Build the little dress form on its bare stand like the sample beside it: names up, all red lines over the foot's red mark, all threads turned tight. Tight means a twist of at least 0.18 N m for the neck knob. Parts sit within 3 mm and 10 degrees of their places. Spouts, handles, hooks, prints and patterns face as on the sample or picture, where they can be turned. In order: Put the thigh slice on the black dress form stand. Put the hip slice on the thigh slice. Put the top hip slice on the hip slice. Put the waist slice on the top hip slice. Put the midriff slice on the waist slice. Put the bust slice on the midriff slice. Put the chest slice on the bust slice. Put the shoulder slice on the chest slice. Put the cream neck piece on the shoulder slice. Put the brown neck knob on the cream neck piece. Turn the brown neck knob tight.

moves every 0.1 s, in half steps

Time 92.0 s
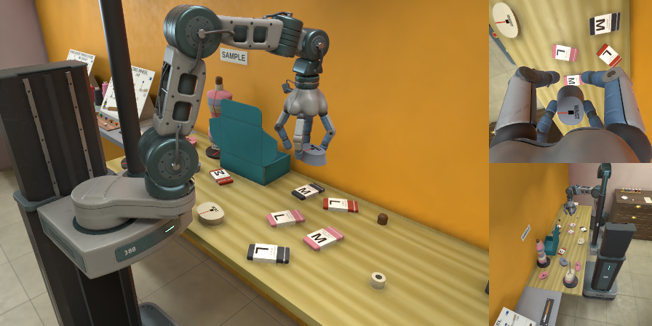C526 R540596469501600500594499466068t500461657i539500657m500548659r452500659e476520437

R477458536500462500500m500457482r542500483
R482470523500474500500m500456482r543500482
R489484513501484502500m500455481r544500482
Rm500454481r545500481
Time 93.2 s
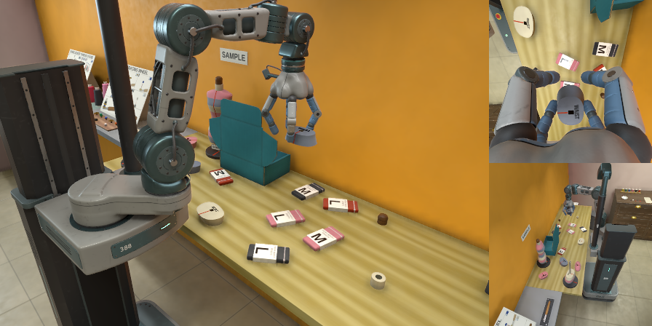C526 R531588480500600501600500492068t500461657i539500657m500548659r452500659e469520442

B466500495
B460500495
B454500494
B449500494
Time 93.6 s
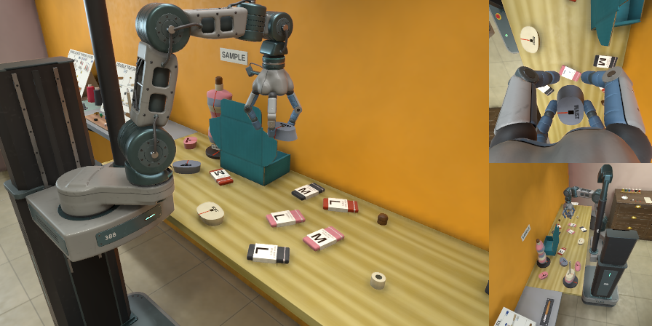C526 R519588490500600501600500491068t500461657i539500657m500548659r452500659e456520453

B445500493
B441501493
B437501492
B434500494
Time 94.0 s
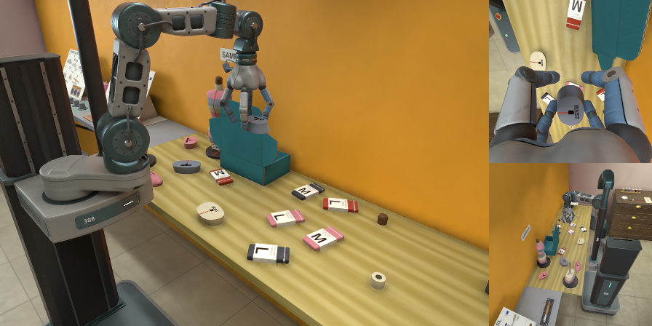C526 R500588505500600501599500488068t500461657i539500657m500548659r452500659e437520470

B432500494
B431501492
B431501491
B431501493
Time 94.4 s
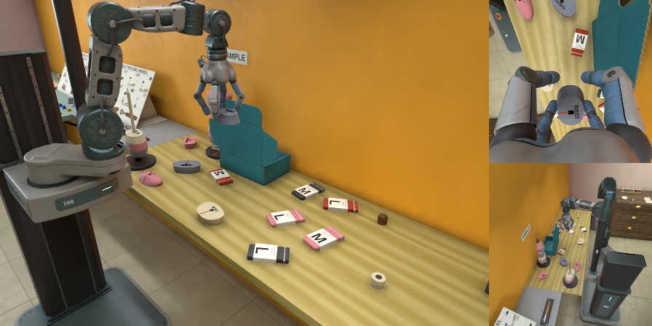C526 R478588524500600501599500486068t500461657i539500657m500548659r452500659e415520490

B431500494
B432500494
B434500492
B438501491
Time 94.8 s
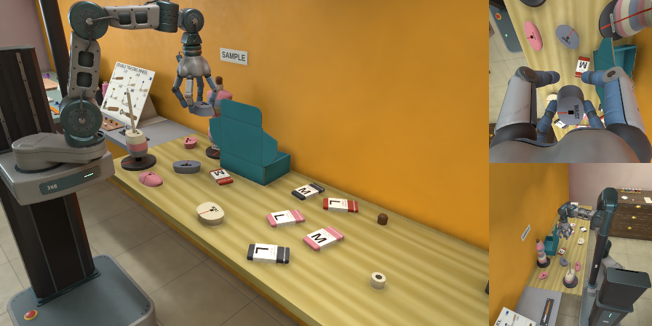C526 R458588543500600500599500484068t500461657i539500657m500548659r452500659e393520510

B441501492
B445500495
B450500496
B455500495
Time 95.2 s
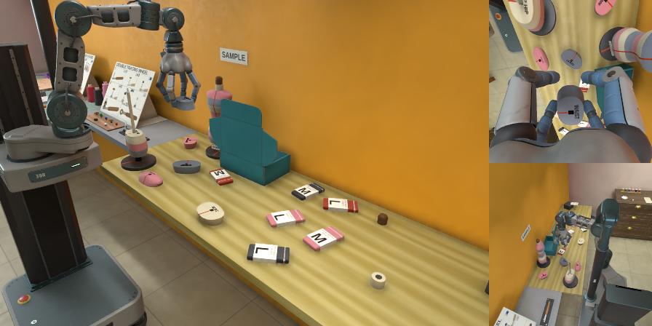C526 R441588559500600500598500482068t500461657i539500657m500548659r452500659e376520527

B460500495
B466500496
B473500496
B480500497
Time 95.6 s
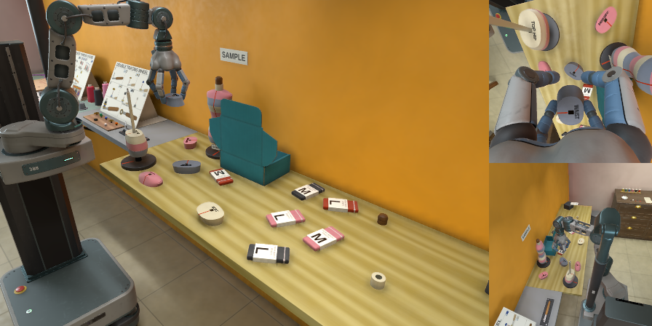C526 R431588569500600500598500481068t500461657i539500657m500548659r452500659e365520538

B486500498
B493500499
hold
hold
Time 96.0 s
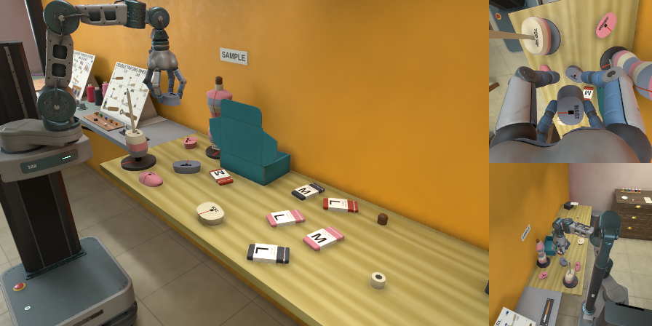C526 R428588571500600500598500480068t500461657i539500657m500548659r452500659e363520541

hold
hold
hold
R499498498
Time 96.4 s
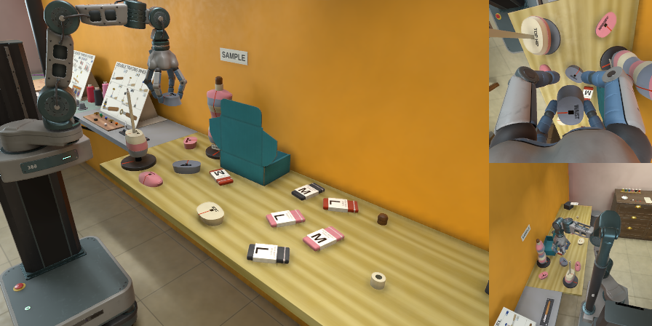C526 R429588571500600500598500481068t500461657i539500657m500548659r452500659e363520541

R488494497
R473486490500502500500
R454474484
R436466479500504500500
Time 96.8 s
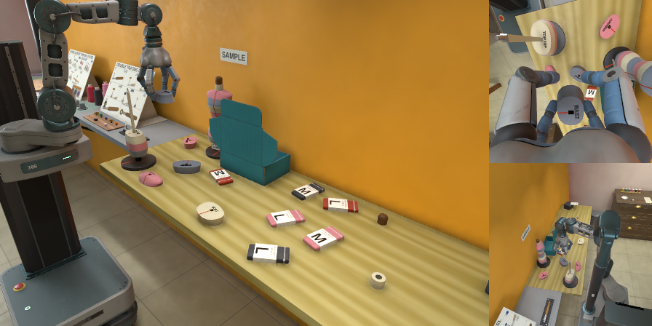C526 R421584569500600501598500479068t500461657i539500657m500548659r452500659e358519538

R419460479498506501500
R410458481498508501500
R413466496501510502500
R425478509500512503500
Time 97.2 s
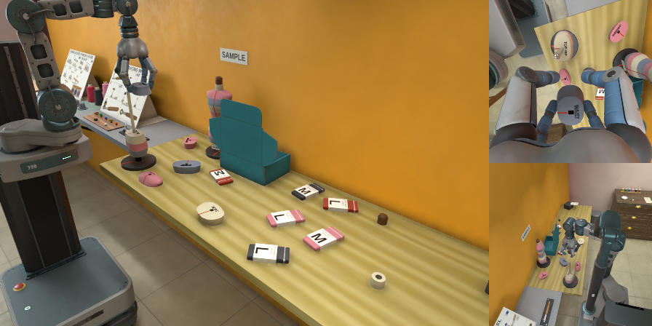C526 R403577566501600501596499473068t500461657i539500657m500548659r452500659e342518530

R446490514500512503500
R466498514498508501500
R483500510
R493500505500502500500
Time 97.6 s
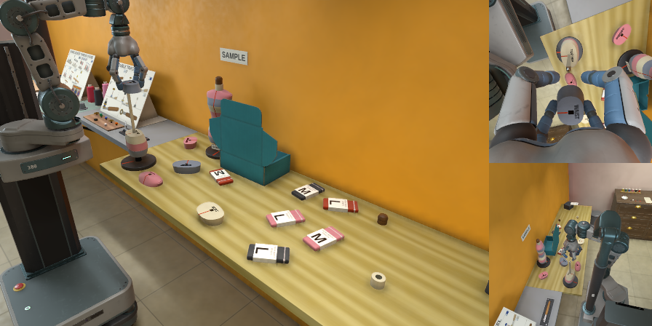C526 R397576568500600500595500468068t500461657i539500657m500548659r452500659e337519528

R498500501
hold
hold
R490498517
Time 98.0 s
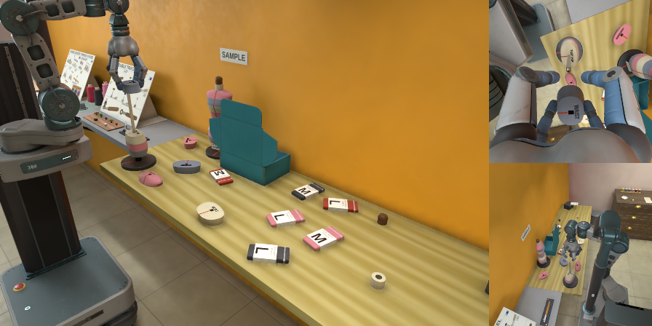C526 R396576569500600500595500468068t500461657i539500657m500548659r452500659e337519528

R478498535
R472500547
R473500549
R475500545
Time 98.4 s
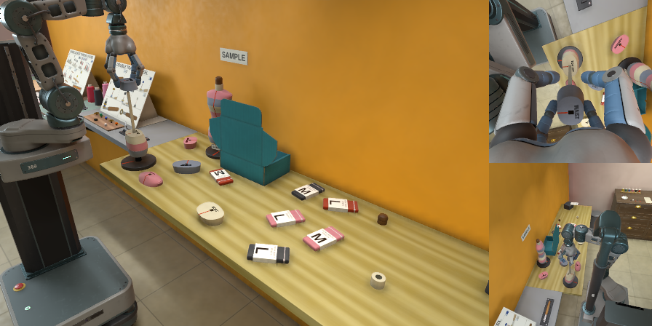C526 R391576579500600500595500468068t500461657i539500657m500548659r452500659e337519530

R476502539
R483504527498498501500
R490504517
R496508508500500500500
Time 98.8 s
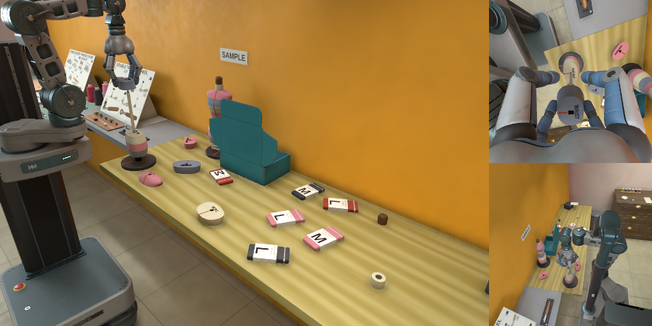C526 R387577584500600499595500468068t500461657i539500657m500548659r452500659e339519532

R498512501
R499516498e501498494
R500518500e503498493
R500518500
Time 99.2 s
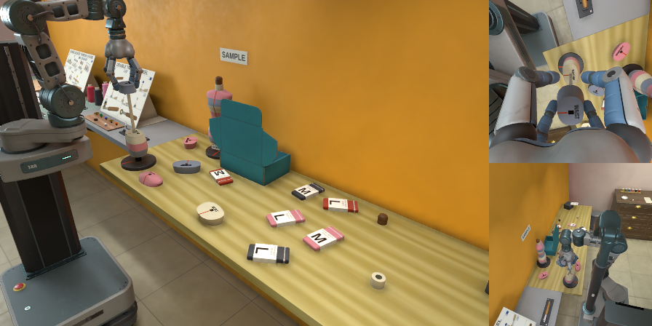C526 R387581584500600500595500468068t500461657i539500657m500548659r452500659e339519531

R500516500
R500510500
hold
hold
hold
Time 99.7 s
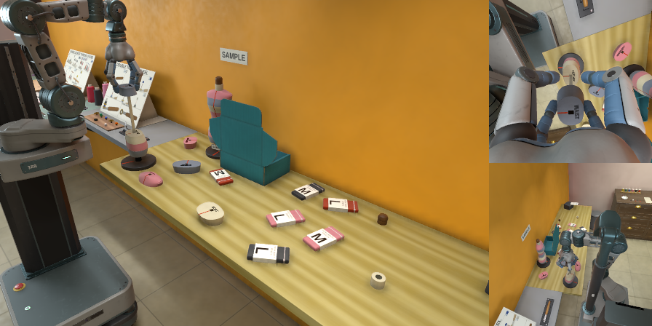C526 R387583584500600500595500468068t500461657i539500657m500548659r452500659e339519531

R500508500
R500520500
R498534501496500498500
R498542501490500497500
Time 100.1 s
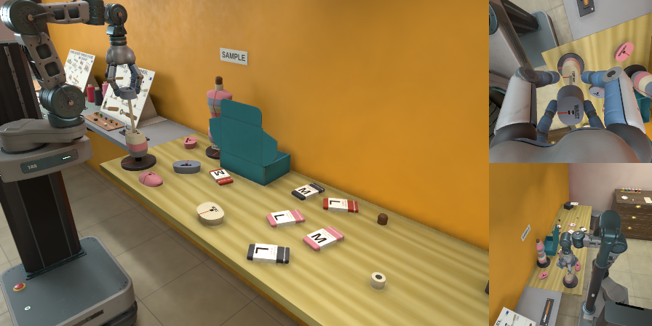C526 R387587584500600499595499468068t500461657i539500657m500548659r452500659e339519531

R500552503485500493500
R498564504483500490500
R497574502482500488500
R497582502483500490500
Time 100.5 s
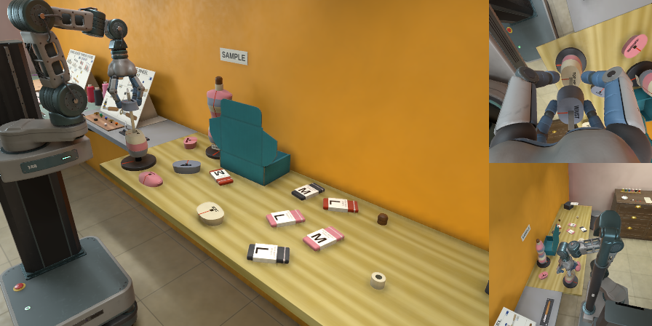C526 R387600584506599487594490468068t500461657i539500657m500548659r452500659e343518537

R498582501488500494500
R498578501
R498568501
R498554501
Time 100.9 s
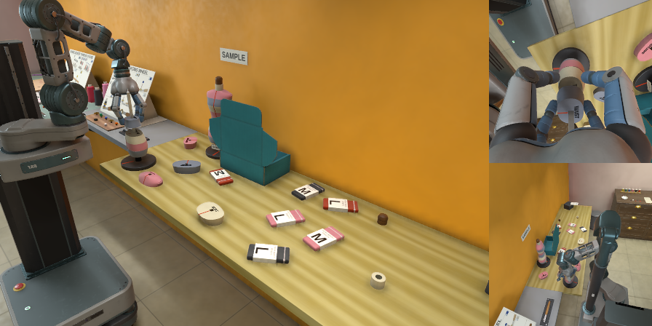C526 R387617584509598482594486469068t500461657i539500657m500548659r452500659e347517545

R498538501
R498524501
R498514501
R500508500t500492500i508500500m500458482r542500482
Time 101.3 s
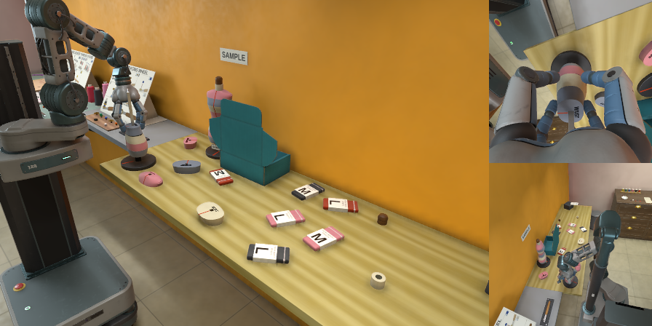C526 R387623584509598482594486469068t500461657i539500657m500548659r452500659e349518548

Rt500480500i520500500m500469488r531500488
Rt500476500i524500500m500476491r524500491
Rm500479492r521500492
Rt500492500m500481494r518500494
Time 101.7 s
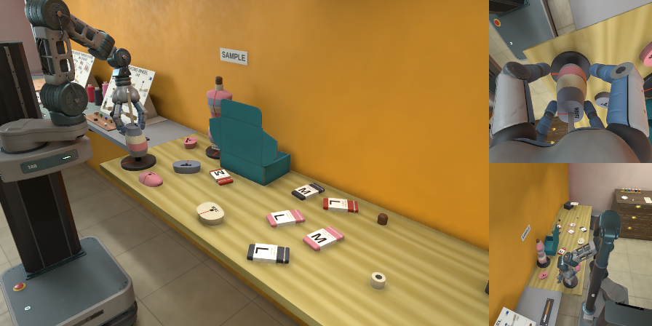C526 R387624584509598482594486469092t500438658i560500658m500549657r451500657e349518548

Rm500484495r516500495
R500498500m500487496r513500496
Rm500489497r510500497
Rm500492498r508500498
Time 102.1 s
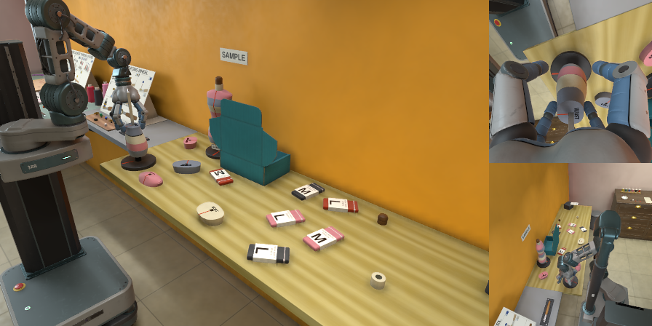C526 R387624585509598482594486469094t500436658i564500657m500549656r451500656e349518548

R500500497m500494499r505500499
Rm500497500r502500500
Rm500499500r500500501
Rm500502501r497500501
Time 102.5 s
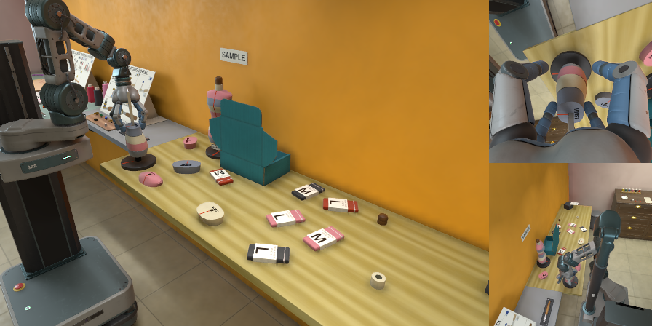C526 R387624584509598482594486469095t500436658i564500657m500550656r450500656e349518548

Rm500505501r495500501
Rm500507501r493500501
Rm500508500r492500500
R498500501m500509500r491500500
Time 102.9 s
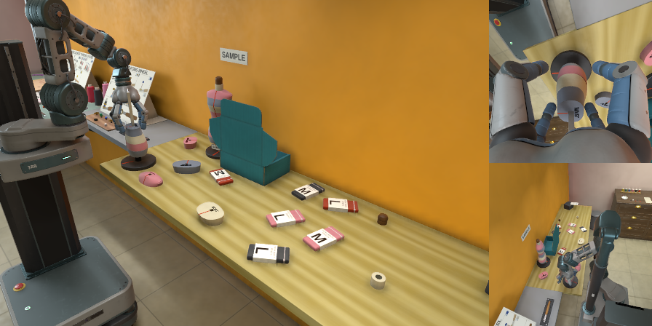C526 R387624584509598482594486469101t500436658i564500657m500556657r443500658e349518548

Rm500507500
Rm500505500
hold
hold
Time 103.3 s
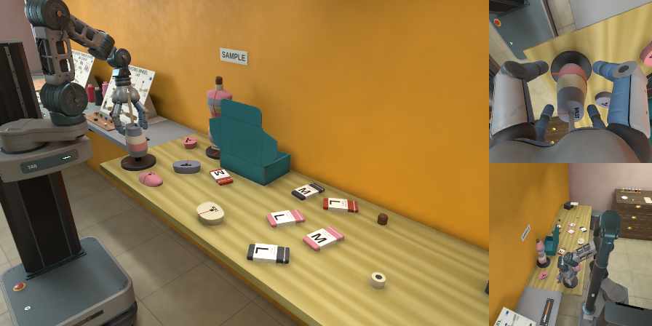C526 R387624584509598482594486469108t500436658i564500657m500563657r437500657e349518548

R497486507501500502500r499500500
R494472512504500502500
R493458517511498505500
R490450524516496508500
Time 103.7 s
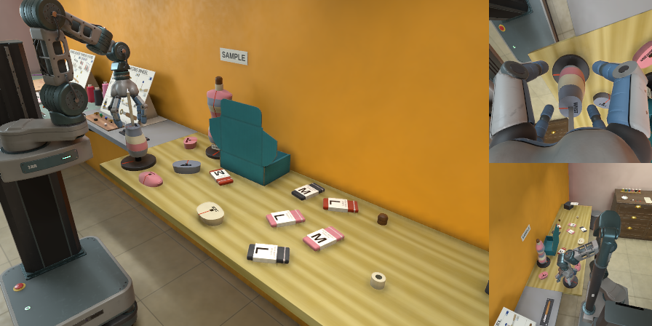C526 R386617588506599487595490469108t500436658i564500657m500563657r436500657e347517545

R492454537520488510500
R497464554521474512500
R507478564514456510500
R515492568506442505500
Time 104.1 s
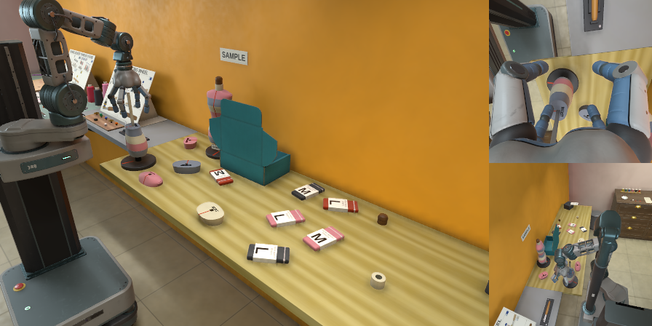C526 R385610598501600499599499487108t500436658i564500657m500563657r436500657e347517543

R526504560501436502500
R535510546500432500500
R544516530500432500500
R548520519502432499500
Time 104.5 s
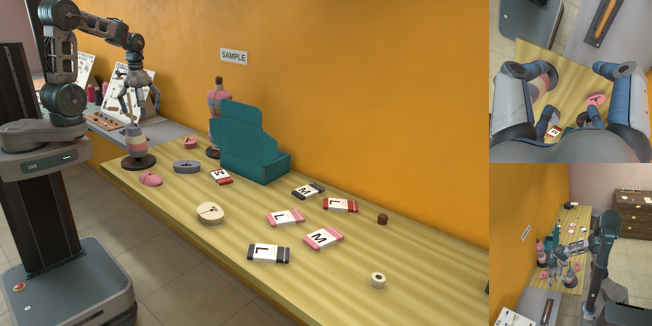C526 R394613609499600499590501543108t500436658i564500657m500563657r436500657e355519554

R553524512502430499500
R553526506502430499500
R556528502500432500500
R556528502500432500500
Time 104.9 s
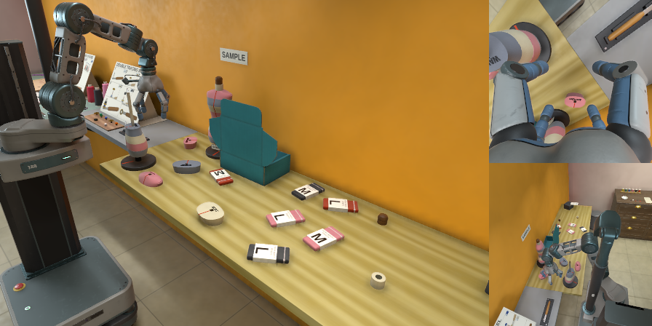C526 R404618610499600500562501578108t500436658i564500657m500563657r436500657e363522560

R556528499502432499500
R556530496502432499500
R558530495502432499500
R558530495502430499500
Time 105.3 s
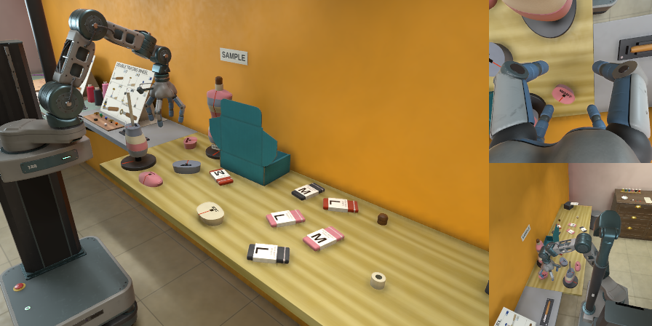C526 R418625610499600500509500600108t500436658i564500657m500563657r436500657e372527564

R558532495500430497500
R558534495500432497500
R556536496500432500500
R556538496500434500500
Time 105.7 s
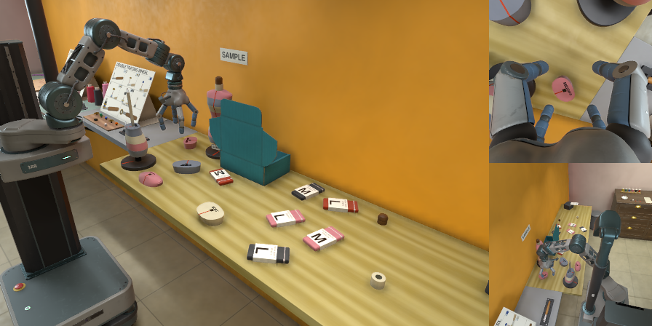C526 R431633609499600500458500591108t500436658i564500657m500563657r436500657e381535567

R551544495500440497500
R543548494500450497500
R526544496502468499500
R513536498502484499500
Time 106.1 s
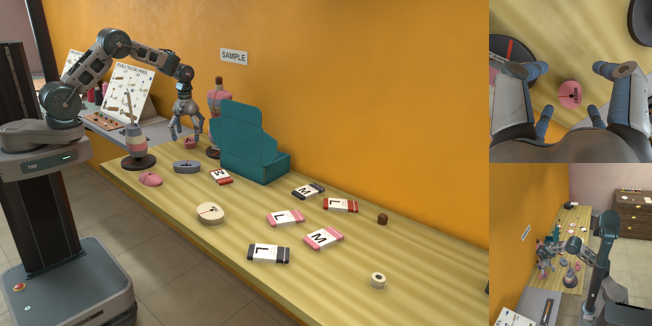C526 R438642608499600500433499574108t500436658i564500657m500563657r436500657e389543569

R503522500
hold
R498502501
hold
hold
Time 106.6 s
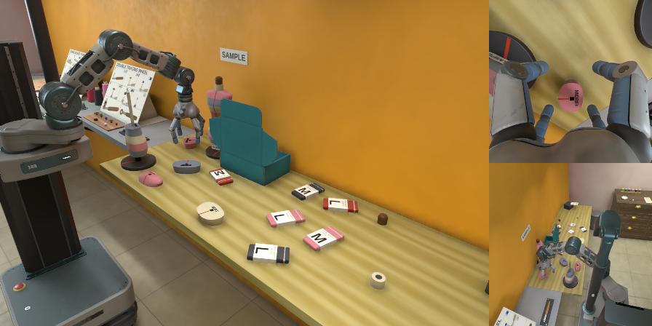C526 R439645609500600500431500572108t500436658i564500657m500563657r436500657e390544570

hold
R498506497
R497516495500498500500
R498528497
R499534498
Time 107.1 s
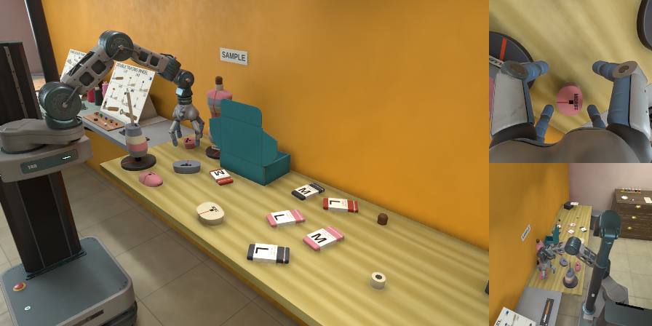C526 R438648608500600500430500572108t500436658i564500657m500563657r436500657e390545570

R500532500
R500528500t500506500i494500500m500494500r506500500
R500518500t500512500i488500500m500488500r512500500
R500510500t500512500i488500500m500488500r512500500
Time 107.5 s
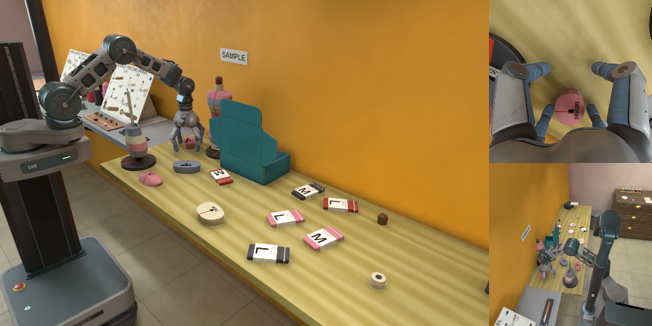C526 R438654608500600500430500572099t500441658i559500658m500559657r441500657e392548571

Rt500512500i488500500m500488500r512500500
Rt500501500i498500500m500498500r502500500
Rt500507498i488500498m500488498r512500498
Rt500516495i475500493m500474493r526500493
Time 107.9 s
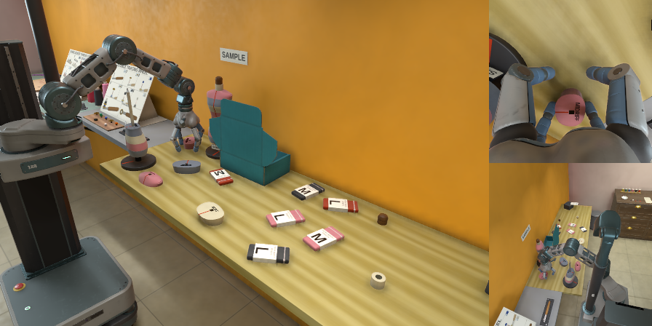C526 R439655608500600500430500572082t500450657i550500657m500551657r448500657e392548571

Rt500526492i461500486m500459486r541500486
Rt500522492i466500486m500458484r542500484
Rt500509497i484500494m500463487r537500487
R499492498t500483507i527500510m500496501r505500501
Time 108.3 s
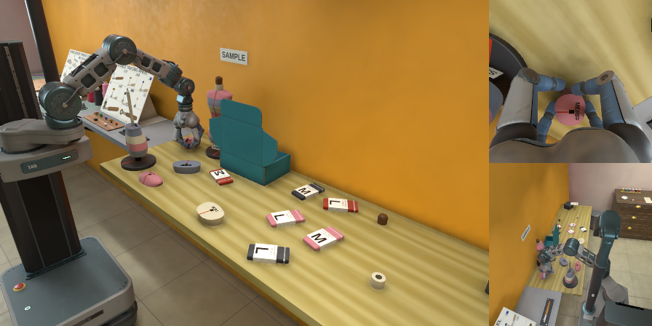C526 R438655608500600500430500572054t500475649i515500646m500548657r452500657e392548571

R499480498i536500513m500495501
R500464500t500484506r507500501
R500448500i513500503m500491500r509500500
R496436491500510500500i501500500m500490499r510500499
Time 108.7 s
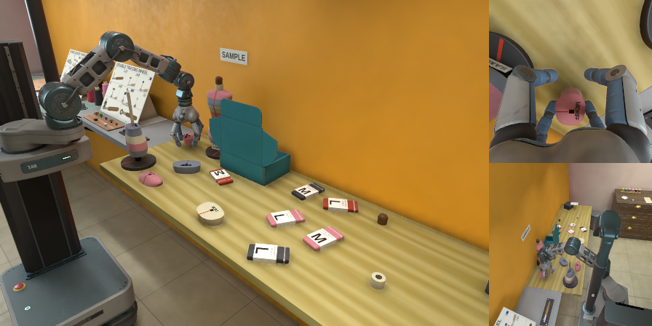C526 R438647608500600500430500572075t500456657i547500658m500550659r450500659e390545570

R488432477500524500500m500489498r511500498
R480428462500540500500m500488498r512500498
R473424453498552501500m500487498r513500498
R468424449498558501500m500486497r513500497
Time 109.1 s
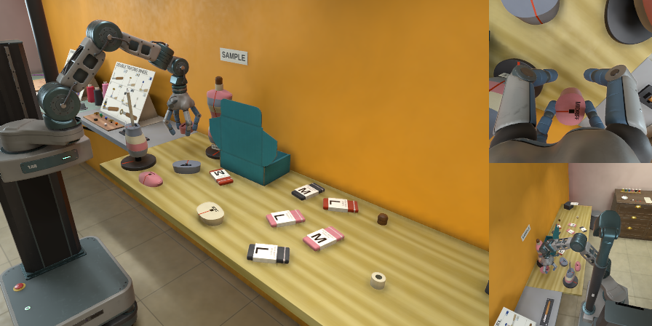C526 R436634602500600500448500585075t500456658i545500658m500550659r451500659e383534562

R469426446498560501500m500485497r514500497
R469428446501562502500m500484496r515500497
R467428447501562502500m500483496r516500496
R466430446498562501500m500483495
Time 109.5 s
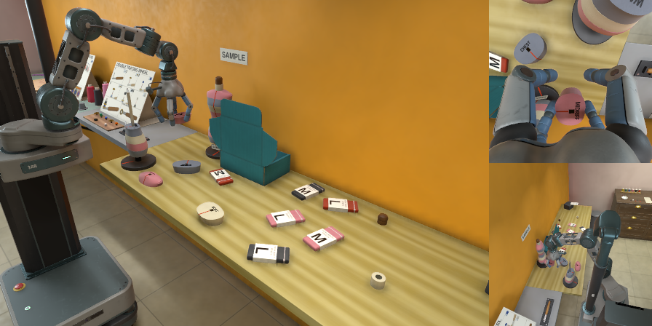C526 R428616589501600501497499600074t500456658i545500658m500549659r451500659e372525550

R466432448498562501500m500482495r517500496
R466434448500564503500m500481495r518500496
R465434451500564503500m500480495r519500495
R463436455500564503500r520500495
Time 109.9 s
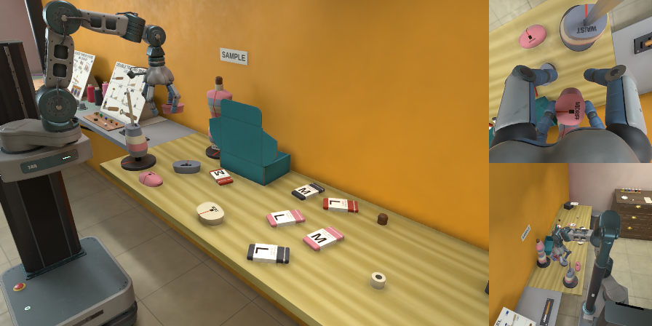C526 R421603579500600500538500593074t500456658i545500658m500549658r451500658e361519541

R464440460500564500500m500479495r521500495
R462444464498566501500m500478495r521500495
R461446469500566503500m500477494r522500494
R459450478500566503500r523500494
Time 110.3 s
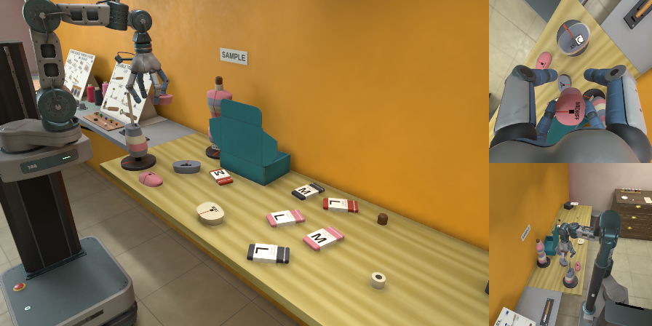C526 R412589570500600500581500559074t500456658i545500658m500549658r451500658e350518534

R458456483500566500500m500476494
R459460490500568500500m500475493r524500494
R459464498498568501500m500474493r525500493
R462470502500564503500
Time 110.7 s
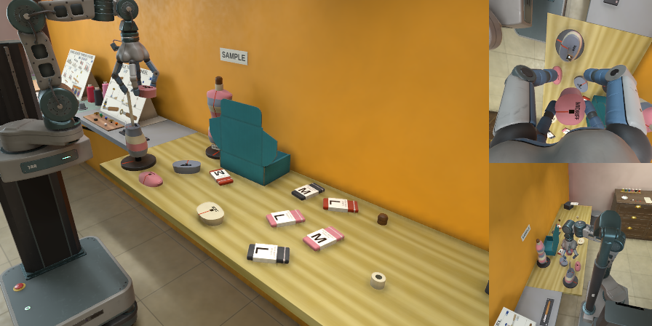C526 R403580567500600500599500512074t500456658i545500658m500549658r452500658e341518531

R466474504500556500500m500473492r526500493
R474480504500544500500m500472492
R481488504498528501500m500471492r527500492
R490494503500516503500m500471491r528500492e504500492
